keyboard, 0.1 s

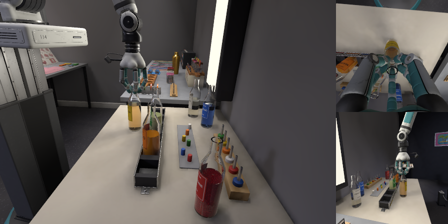R -136 210 729, 0 100 0, 78 0 62, 24, tips 0 -20 147, 19 -6 147, 12 17 147, -11 16 147, -18 -5 148. Base. Camera 401, 2 39 92, 100 -4 0

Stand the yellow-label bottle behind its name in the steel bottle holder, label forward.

> x2 index 2 -1 0 middle -1 -1 0
